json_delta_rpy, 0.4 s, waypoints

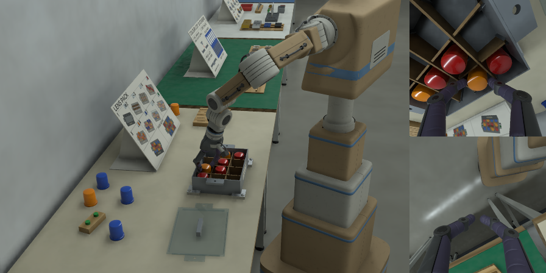R 250 -321 96, 0 1 -100, 21 98 1, 8, tips 0 -13 146, 0 12 146. L 286 534 61, 30 -3 -95, 26 96 5, 37, tips 0 27 146, 0 -27 147. Base. Camera -597 1677 933, 54 -70 -46, -80 -59 -4

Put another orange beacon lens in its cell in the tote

{"right": {"position": {"x": -0.8, "y": -0.4, "z": 0.1}, "index": {"index_x": 0.0, "index_y": -0.3, "index_z": 0.1}}, "left": {"position": {"x": -0.2, "y": -0.5, "z": -2.4}, "rotation": {"roll": 0.1, "pitch": -0.2, "yaw": 0.0}, "grip": 0.28, "thumb": {"thumb_x": 0.0, "thumb_y": -1.4, "thumb_z": 0.0}, "index": {"index_x": 0.0, "index_y": 2.6, "index_z": -0.4}}}
